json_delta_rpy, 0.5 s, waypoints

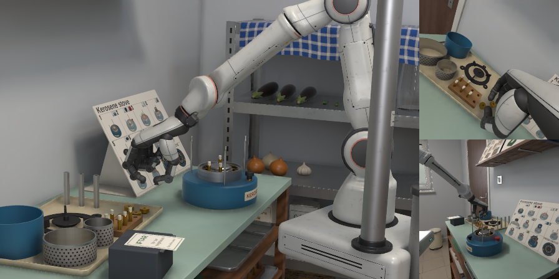R 530 291 106, 4 3 -100, 83 56 5, 6, tips 24 47 155, 25 87 157, 9 61 105, -14 58 94, -30 56 85. Base. Camera -789 1433 607, 68 -70 -21, -72 -70 2

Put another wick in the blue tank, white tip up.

{"arm": {"position": {"x": -3.0, "y": 55.4, "z": -27.8}, "rotation": {"roll": 0.1, "pitch": -0.7, "yaw": -14.8}, "thumb": {"thumb_x": 0.0, "thumb_y": 0.0, "thumb_z": 0.1}, "index": {"index_x": 0.0, "index_y": -0.2, "index_z": -0.1}, "middle": {"middle_x": 0.0, "middle_y": 0.1, "middle_z": 0.3}, "ring": {"ring_x": -0.1, "ring_y": 0.1, "ring_z": 0.1}, "little": {"little_x": -0.5, "little_y": -0.2, "little_z": 0.2}}, "base": {"forward": 0.1, "left": 0.0, "turn_left": 0.0}}
